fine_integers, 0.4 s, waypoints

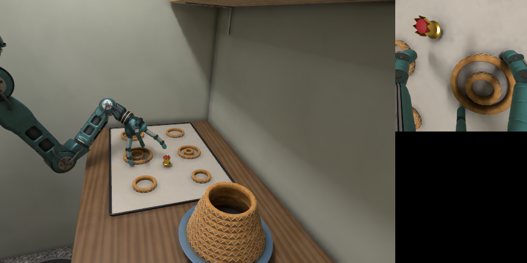R 526 -100 40, 22 -30 -93, -54 75 -38, 148, tips 0 -88 150, 74 43 151, -76 44 150. Base. Camera -3 -859 583, 68 60 -43, 68 -73 7
52557,-9968,4031,-9173,28245,-5484,14780,0,-8827,14979,7387,4265,15135,-7573,4372,15027,0,0,0

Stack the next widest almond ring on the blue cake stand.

52585,-9946,3549,-9181,28231,-5493,14780,0,-8909,14974,7850,4570,14957,-7760,4434,14995,1,0,1
